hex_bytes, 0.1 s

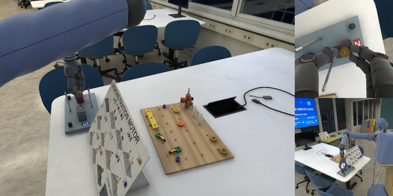R -378 551 894, 0 100 0, 5 0 100, 31, tips 0 -27 177, 15 26 178, -15 26 178. Base. Camera 650, 0 56 83, 100 1 0

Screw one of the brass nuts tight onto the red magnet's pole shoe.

8008008008068085ECCC6800800800800800800800800800800800800
